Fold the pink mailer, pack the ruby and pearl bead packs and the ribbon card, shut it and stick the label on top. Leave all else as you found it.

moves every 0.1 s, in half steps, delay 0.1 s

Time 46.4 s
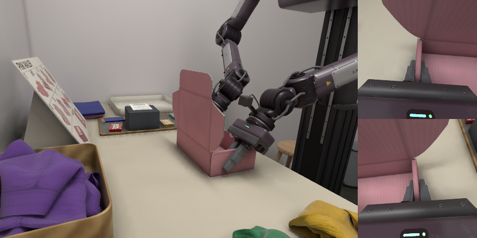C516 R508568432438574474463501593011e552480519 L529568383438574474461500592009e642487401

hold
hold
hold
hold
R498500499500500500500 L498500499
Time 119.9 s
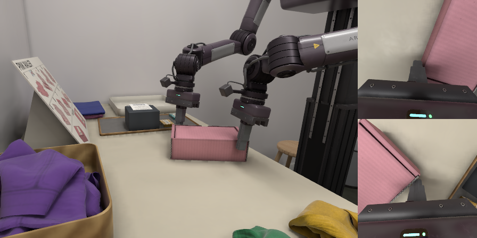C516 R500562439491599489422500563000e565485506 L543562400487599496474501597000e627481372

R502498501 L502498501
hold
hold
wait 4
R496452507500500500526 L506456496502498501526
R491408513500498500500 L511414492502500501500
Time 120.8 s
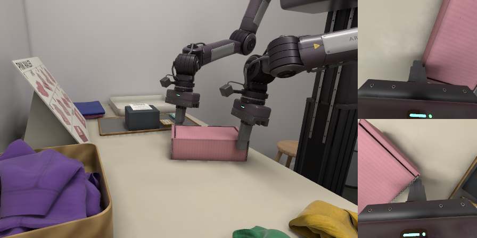C516 R499558439491599489422500563000e566485506 L543558399486599496474500597000e628482372

R485402524499492506500 L506404485499506506500e510510523
R484420532499484515500 L493414478496510512500
R481446537499478520500 L475432474496514521500
R478470538497474523500 L463454476496520525500
R480478539496472525500 L461464475495522527500
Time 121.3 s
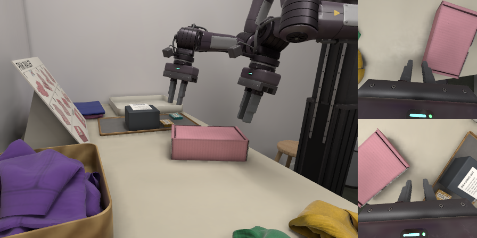C516 R494540448479597485414489550026e570486512 L539538394472596497485499599026e632480369

R483480538496470525500 L460464477497522528500
R483478538496472525500 L460464477499522529500
R484480539496472525500 L464466479497520528500
R484480539498472526500 L478478486497512519500
R482478540498472526500
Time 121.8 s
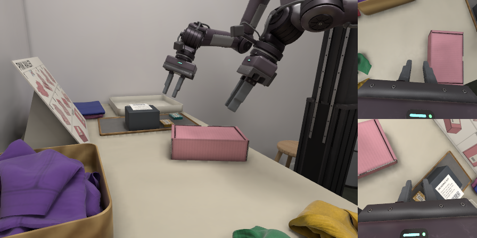C516 R489534458462589475409468526026e569480536 L529530388450587501503500600026e637472356

R481478537496472525500
R481480537496472525500
R482482540496472525500
R482480540496472525500
R481482542496472525500
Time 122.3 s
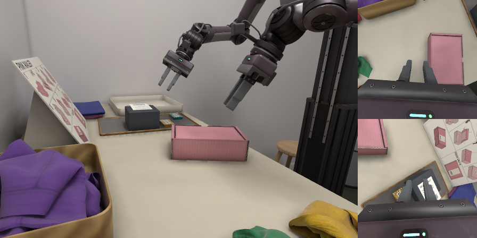C516 R484530468452579462414449505026e570471551 L529530388450587501503500600026e637472356

R481484542496472525500
R477488544496472525500
R476490546498472526500
R476490546498472526500
R475492548496472525500
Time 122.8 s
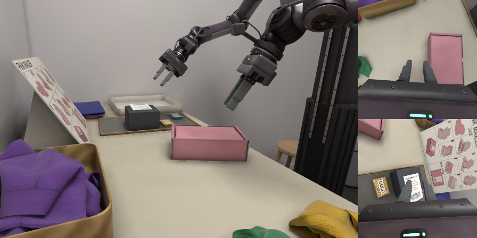C516 R477526481447564444432429483026e571458565 L529530388450587501503500600026e637472356

R477494549496472525500 L503498499
R477494549495472527500
R475494548496472525500
R475494548496472525500
R475494548496472525500
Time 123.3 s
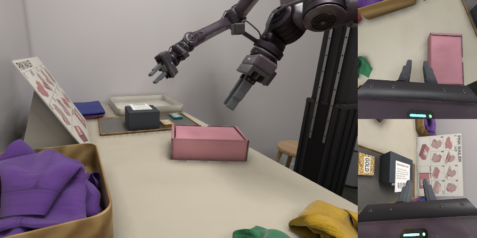C516 R470525494450550430455415472026e568453567 L529529388450587501503500600026e637472356

R476494546496472525500
R476492546496472525500
R477494544497474523500
R486494527499484515500
hold
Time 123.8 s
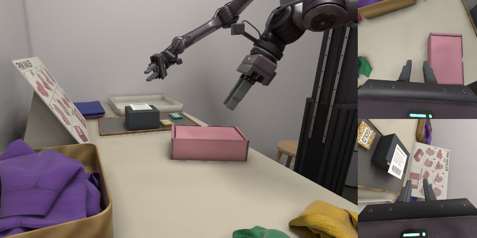C516 R463524507459538417483407466026e558451564 L529529388450587501503500600026e637472356

hold
hold
hold
hold
L501500498
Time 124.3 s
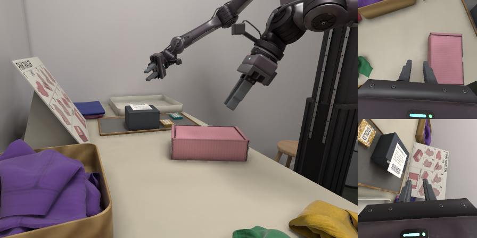C516 R463524507460537416484407466026e557451564 L529529388450587501503500600026e637472356

R504498497
hold
hold
hold
R505502498 L503504499
R504516497e499520497 L501518498e494518499
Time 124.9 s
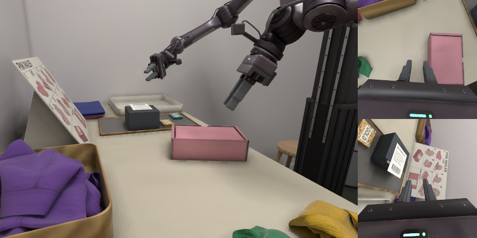C516 R463524506460537416484407466026e557451564 L529530388450587501503500600026e637472356

R503532499e499538497 L503534499e494536499
R503540499e497546496 L503542499e496544500
R503540499e497542496 L503540499e497542501
R503532499e498538499 L503534499e497540501
R503516499e497524501 L503518499e497528501
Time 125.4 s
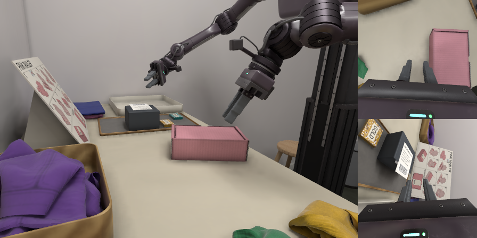C516 R463533506460537416484407466026e557460564 L529539388450587501503500600026e637480356

hold
hold
hold
L503502499
hold
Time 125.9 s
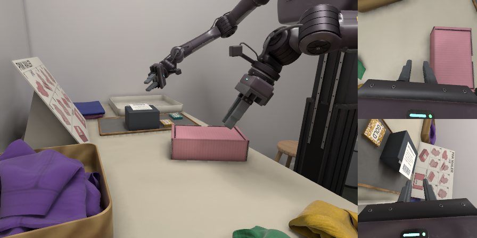C516 R463535506460537416484407466026e557463564 L529541388450587501503500600026e637483356

R501522494494500504500
R498556486482500509500
R495568475479500510500
R491556469485500508500
R488534467491502504500
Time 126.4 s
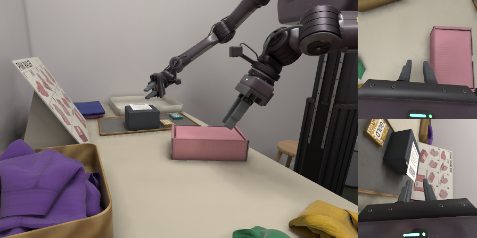C516 R462545504459527413488404476026e552471554 L529541388450587501503500600026e637483356

R489516469
R490506470
R490504470
R492504476
hold
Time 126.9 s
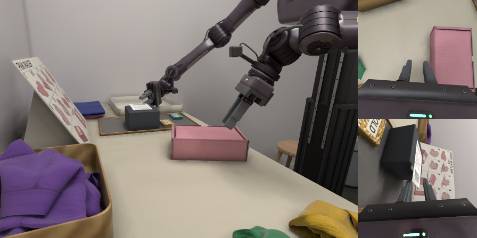C516 R459551495458522412490402480026e546476543 L529541388450587501503500600026e637483356

hold
R503496499500500500495
hold
hold
R503498499500500500495
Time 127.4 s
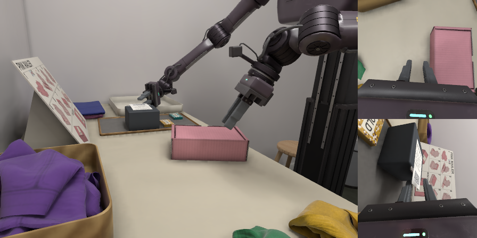C516 R458552494458522412490403480022e545476541 L529541388450587501503500600026e637483356

hold
R503496499502500501495
hold
R504498500500500500497
hold
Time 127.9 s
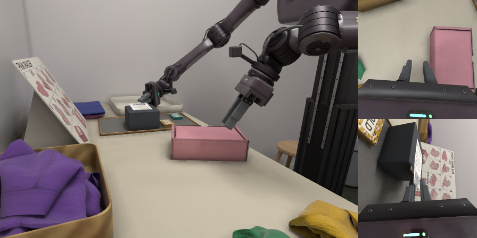C516 R458552494458523412490403479007e545476542 L529541388450587501503500600026e637483356

R503496499499500502497
R503496499
R503498499500500500500
hold
R503498499501500498497
